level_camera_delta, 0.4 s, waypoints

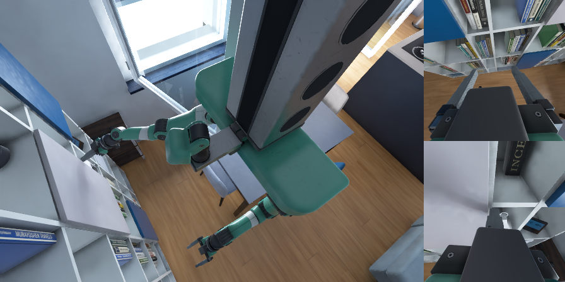R -614 1039 413, -81 44 -38, -43 0 90, 0. L -42 1199 -27, -57 75 -32, -49 0 87, 80. Base. Camera 2310, 4 89 45, 100 -4 0

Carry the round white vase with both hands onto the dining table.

R502500495
